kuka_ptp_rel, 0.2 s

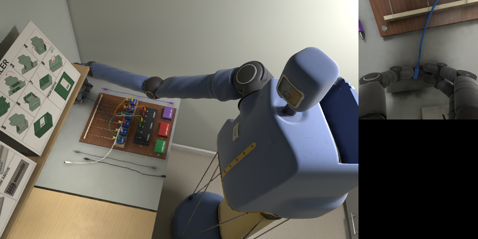R joints 43 24 18 33 -26 -81 -68, 896 -691 3, -1 0 -100, 43 90 0, 20, tips 0 -22 158, 15 20 160, -15 20 160. Torso joints 934. Base. Camera 511 478 1557, -13 -54 -83, -99 5 12

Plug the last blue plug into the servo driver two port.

PTP_REL {A1 0.51, A2 0.02, A3 -0.45, A4 -0.79, A5 0.33, A6 0.36, A7 -0.09}
GRIP(19.8)
